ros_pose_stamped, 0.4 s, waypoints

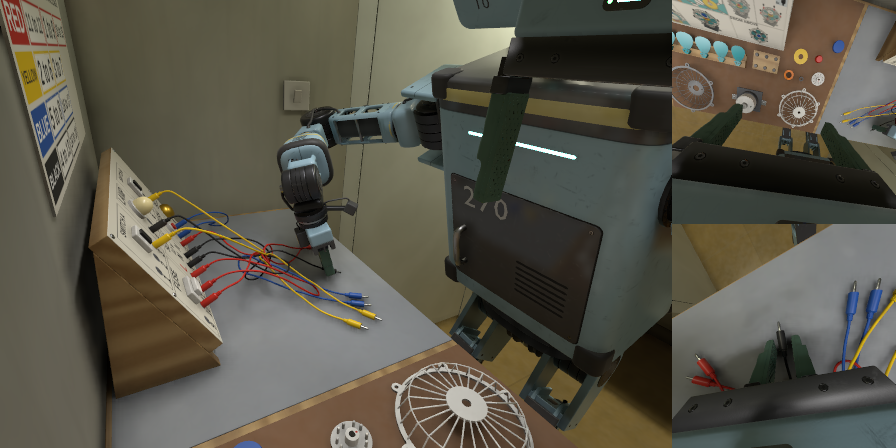R 274 -287 23, -31 6 -95, 23 97 -1, 22. L 398 220 370, 0 0 -100, 0 -100 0, 110. Base. Camera 621 319 441, -47 -79 -41, -87 48 7
right_pose: {position: {x: 0.2739, y: -0.2872, z: 0.0233}, orientation: {x: -0.116, y: -0.981, z: -0.014, w: 0.158}}
right_gripper: {position: 0.0224}
left_pose: {position: {x: 0.3979, y: 0.2197, z: 0.3701}, orientation: {x: 1.000, y: 0.001, z: 0.000, w: 0.000}}
left_gripper: {position: 0.1100}
base: {forward: 0.0000, left: 0.0000, turn_left: 0.000}

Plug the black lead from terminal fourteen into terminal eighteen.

right_pose: {position: {x: 0.2730, y: -0.2872, z: 0.0209}, orientation: {x: -0.116, y: -0.980, z: -0.014, w: 0.158}}
left_pose: {position: {x: 0.3981, y: 0.2198, z: 0.3693}, orientation: {x: 1.000, y: 0.001, z: 0.000, w: 0.000}}
